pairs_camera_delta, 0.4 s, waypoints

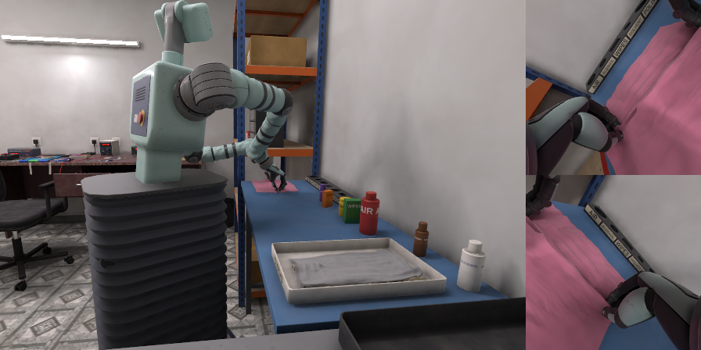R 66 62 1228, 0 98 19, 99 -2 14, 0, tips 13 35 103, 18 47 104, 4 48 104. L 41 24 1415, -1 95 32, -99 4 -13, 0, tips 13 -38 102, 18 -49 104, 3 -48 104. Base. Camera 308, 1 -98 -19

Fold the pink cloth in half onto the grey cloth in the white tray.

R: position x=+0 y=-23 z=-7 rotation rx=-0.1 ry=+0.0 rz=+0.1 grip=-1 thumb thumb_x=+1 thumb_y=+7 thumb_z=-3 index index_x=-1 index_y=-8 index_z=-2 middle middle_x=+0 middle_y=-3 middle_z=+0 | L: position x=+1 y=-23 z=-5 thumb thumb_x=+1 thumb_y=+2 thumb_z=+1 index index_x=-1 index_y=+2 index_z=+0 middle middle_x=+0 middle_y=-1 middle_z=+1 | base forward=+0 left=+0 turn_left=+0.0
